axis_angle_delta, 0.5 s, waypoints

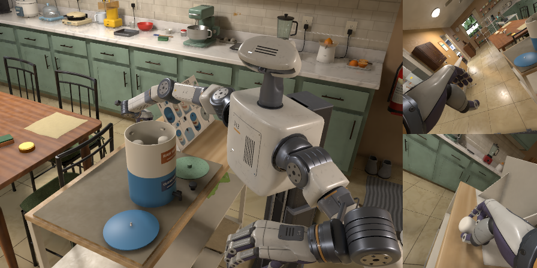R 187 -890 860, -13 -24 -96, -88 -41 22, 26, tips 15 18 125, 15 73 125, 6 44 66, -10 41 60, -22 40 54. L 394 428 1253, 30 -28 -91, -66 63 -41, 50, tips 15 -14 125, 21 -79 125, 4 -79 125, -13 -80 121, -27 -82 110. Base. Camera 688 788 1776, -40 -78 -49, -90 44 3

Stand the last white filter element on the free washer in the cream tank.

right position: 0.0 2.6 3.1; rotation: 0.90 0.45 0.00 6.7; gripper: 1.1; thumb: 0.1 0.7 -0.1; index: 0.1 -0.6 -0.1; middle: 0.0 0.0 0.0; ring: 0.0 0.0 0.0; little: 0.0 0.0 0.0
left position: 0.0 0.0 0.0; gripper: 5.0; thumb: 0.0 0.0 0.0; index: 0.0 0.0 0.0; middle: 0.0 0.0 0.0; ring: 0.0 0.0 0.0; little: 0.0 0.0 0.0
base: 0.0 0.0 0.0
